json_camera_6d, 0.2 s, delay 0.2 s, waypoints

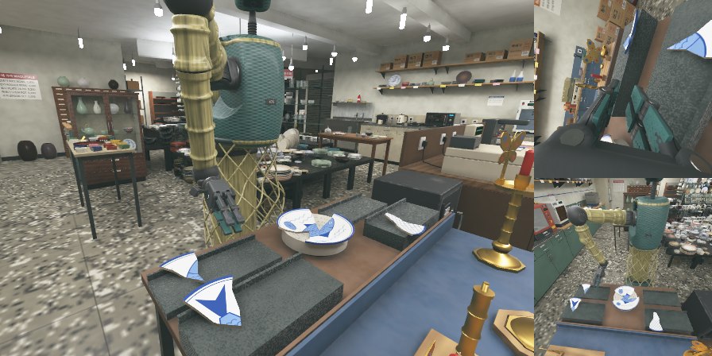R -93 123 677, 47 60 -64, -26 79 55, 23. Base. Camera 1213, 2 -96 -28
{"arm": {"position": [-0.093, 0.123, 0.677], "rotation": [-0.842, 0.088, -0.533, -0.265, 0.793, 0.549], "gripper": 0.023}, "base": [0.000, 0.000, 0.000]}

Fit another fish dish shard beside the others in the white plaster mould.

{"arm": {"position": [-0.133, 0.150, 0.580], "rotation": [-0.870, 0.033, -0.492, -0.278, 0.791, 0.544], "gripper": 0.026}, "base": [0.000, 0.000, 0.000]}
